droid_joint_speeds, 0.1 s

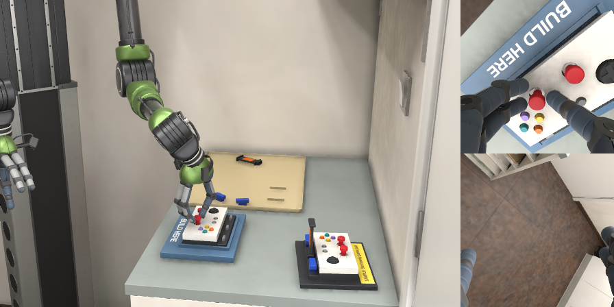R joints 0 -35 130 0 -99 0, 310 -222 1003, 58 0 -82, 82 0 58, 126, tips 0 -75 146, 12 74 147, -12 74 147. L joints -17 7 78 -37 -95 -76, 487 160 906, 0 -4 -100, 5 100 -4, 19, tips 0 18 146, 12 -17 146, -12 -17 147. Torso joints 823. Base. Camera 1600 -653 1534, -73 61 -32, 64 77 0

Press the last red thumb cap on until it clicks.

[0.00, 0.00, 0.00, 0.00, 0.00, 0.00, 0.00, 0.000, 0.000, 0.000, 0.000, 0.000, 0.000, 0.000, 0.000, 0.000, 0.00, 0.00, 0.00, 0.00, 0.00, 0.00, 0.83, 0.000, -0.013, -0.002, 0.000, 0.000, 0.000, 0.000, 0.000, 0.000, 0.000, 0.000, 0.000, 0.00]
